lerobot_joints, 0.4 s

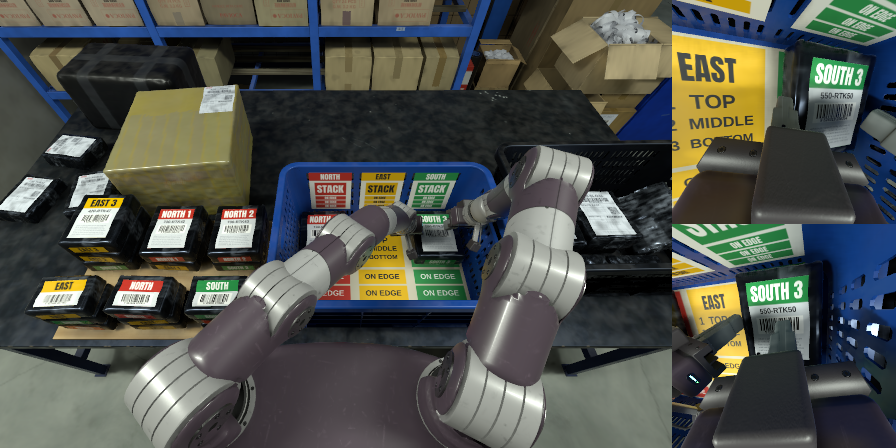R joints 25 61 10 83 60 22 -85, 551 -342 113, 36 19 -91, 10 -98 -16, 0. L joints -40 90 2 40 0 20 37, 559 -233 61, 37 -31 -87, -12 -95 29, 0. Torso joints 806. Base. Head 0 55. Camera 16 -2 890, 57 0 -82, 0 -100 0
{"right_j1.pos": 25.4, "right_j2.pos": 60.8, "right_j3.pos": 10.1, "right_j4.pos": 82.5, "right_j5.pos": 59.6, "right_j6.pos": 22.1, "right_j7.pos": -84.7, "right_grip.pos": 0, "left_j1.pos": -40.2, "left_j2.pos": 89.8, "left_j3.pos": 1.7, "left_j4.pos": 39.7, "left_j5.pos": -0.2, "left_j6.pos": 19.6, "left_j7.pos": 36.8, "left_grip.pos": 0, "t1.pos": 805.6, "forward.pos": 0.0, "left.pos": 0.0, "turn_left.pos": 0.0, "pan.pos": 0.1, "tilt.pos": 55.2}

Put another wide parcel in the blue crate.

{"right_j1.pos": 25.4, "right_j2.pos": 60.7, "right_j3.pos": 10.0, "right_j4.pos": 82.6, "right_j5.pos": 59.3, "right_j6.pos": 22.2, "right_j7.pos": -84.4, "right_grip.pos": 0, "left_j1.pos": -40.2, "left_j2.pos": 90.2, "left_j3.pos": 1.5, "left_j4.pos": 39.3, "left_j5.pos": 1.3, "left_j6.pos": 19.7, "left_j7.pos": 35.4, "left_grip.pos": 0, "t1.pos": 805.6, "forward.pos": 0.0, "left.pos": -0.2, "turn_left.pos": 0.0, "pan.pos": 0.1, "tilt.pos": 55.2}
